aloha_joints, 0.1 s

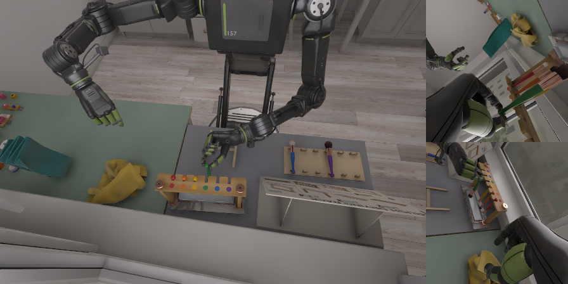R joints 71 74 -57 93 107 -74 -35, 474 -370 293, 0 0 -100, 62 78 1, 22, tips 15 21 124, 15 72 125, 7 44 74, -10 40 66, -21 39 60. L joints 21 13 -38 100 57 -21 -121, 547 -59 213, 96 -27 1, 27 96 0, 4, tips 15 -32 124, 16 -57 126, 7 -45 63, -10 -42 55, -22 -42 51. Torso joints 430. Base. Camera 819 71 871, -46 -17 -87, -20 98 -8
[0.371, 0.224, -0.662, 1.745, 0.992, -0.365, -2.114, 0.04, 0.015, -0.032, 0.124, 0.016, -0.057, 0.126, 0.007, -0.045, 0.063, -0.010, -0.042, 0.055, -0.022, -0.042, 0.051, 1.245, 1.298, -1.001, 1.620, 1.862, -1.288, -0.617, 0.23, 0.015, 0.021, 0.124, 0.015, 0.072, 0.125, 0.007, 0.044, 0.074, -0.010, 0.040, 0.066, -0.021, 0.039, 0.060, 0.430, 0.000, 0.000, 0.000]

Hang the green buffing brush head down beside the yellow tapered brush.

[0.378, 0.228, -0.666, 1.738, 1.003, -0.361, -2.117, 0.00, 0.016, -0.042, 0.122, 0.017, -0.048, 0.123, 0.006, -0.045, 0.062, -0.010, -0.042, 0.055, -0.022, -0.042, 0.052, 1.245, 1.299, -1.001, 1.620, 1.863, -1.288, -0.618, 0.23, 0.015, 0.021, 0.124, 0.015, 0.073, 0.125, 0.006, 0.044, 0.074, -0.010, 0.040, 0.066, -0.022, 0.039, 0.060, 0.430, 0.000, 0.000, 0.000]
